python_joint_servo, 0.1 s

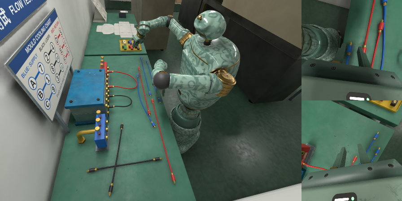R joints 140 81 -125 122 -147 111 -126, 446 -465 208, 29 -37 -88, -78 -63 0, 34. L joints 101 -5 -109 106 -124 120 -21, 315 20 70, 0 47 -88, 100 -1 0, 34. Torso joints 291. Base. Camera 584 699 790, -19 -65 -74, -98 19 9
right.servo_j([2.435, 1.419, -2.187, 2.126, -2.561, 1.934, -2.205])
right.gripper.move(0.034)
left.servo_j([1.765, -0.090, -1.908, 1.846, -2.172, 2.089, -0.366])
left.gripper.move(0.034)
torso.move(0.291)
base.move(0.000, 0.000, 0.000)

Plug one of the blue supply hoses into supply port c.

right.servo_j([2.435, 1.418, -2.187, 2.125, -2.561, 1.933, -2.205])
left.servo_j([1.741, -0.101, -1.923, 1.823, -2.181, 2.075, -0.357])
left.gripper.move(0.030)
